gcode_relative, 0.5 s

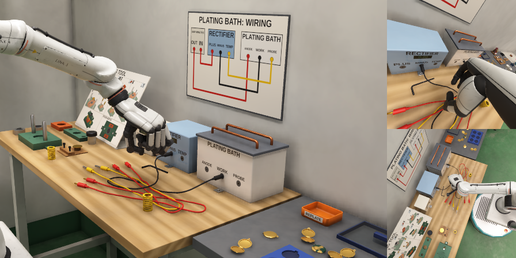R 585 37 878, 6 7 -100, 67 -74 -1, 12, tips 25 43 155, 25 91 156, 9 62 105, -14 57 94, -30 55 85. Base. Camera -134 -1063 1323, 61 75 -26, 78 -63 2

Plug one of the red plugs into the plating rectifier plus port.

G91 G1 X-22.2 Y68.5 Z-21.1 A9.0 B-9.6 C13.4 S12.1
